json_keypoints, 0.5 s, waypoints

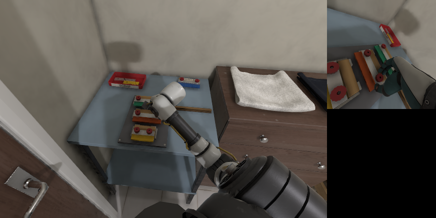R 476 -365 56, -1 -1 -100, 98 -19 -1, 35, tips 15 22 124, 24 71 125, 6 72 125, -10 41 64, -22 40 57. Base. Head -39 44. Camera 69 -56 611, 53 -45 -72, -63 -77 2
{"arm": {"points": [476.8, -364.4, 175.5, 448.9, -360.2, 55.7, 502.7, -370.6, 55.4], "thumb": [15.2, 21.6, 124.3], "index": [23.9, 71.1, 124.8], "middle": [6.3, 71.7, 125.4], "ring": [-10.3, 40.9, 64.0], "little": [-22.3, 40.0, 57.2]}, "base": [0.0, 0.0, 0.000], "head": [-0.688, 0.771]}

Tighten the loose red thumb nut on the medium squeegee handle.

{"arm": {"points": [475.8, -364.2, 175.7, 456.8, -384.1, 55.7, 494.8, -344.1, 55.7], "thumb": [15.0, 21.5, 124.3], "index": [23.9, 72.1, 125.8], "middle": [6.3, 71.6, 125.4], "ring": [-10.3, 39.9, 66.1], "little": [-21.7, 39.0, 59.3]}, "base": [0.0, 0.1, 0.000], "head": [-0.686, 0.772]}
